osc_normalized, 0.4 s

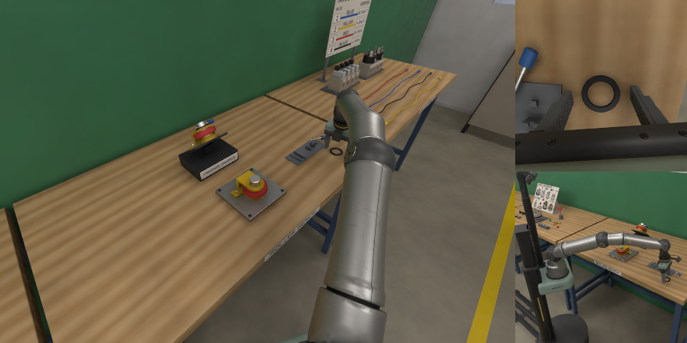R 680 -386 18, 11 -13 -99, -78 -63 0, 74. Base. Head -15 42. Camera 13 128 593, 72 -20 -67, -26 -96 0

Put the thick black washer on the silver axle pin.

[0.003, -0.004, -0.017, 0.000, 0.000, 0.000, -0.35, 0.000, 0.000, 0.000, 0.000, 0.000]
